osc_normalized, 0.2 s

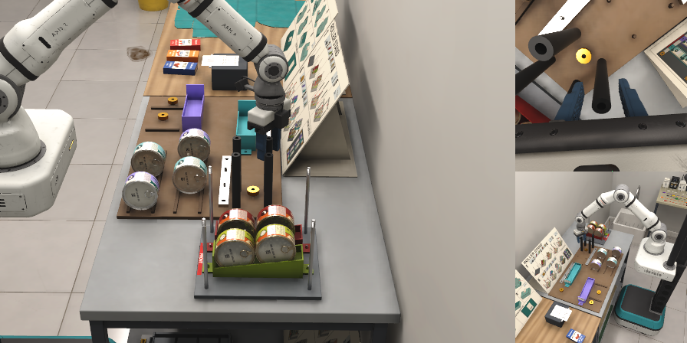R 646 91 128, -1 0 -100, 59 81 -1, 45. Base. Camera 616 -1439 1044, 0 84 -54, 100 0 1

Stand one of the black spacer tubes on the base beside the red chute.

[0.003, 0.000, -0.016, 0.000, 0.000, 0.000, 0.18, 0.000, 0.000, 0.000]
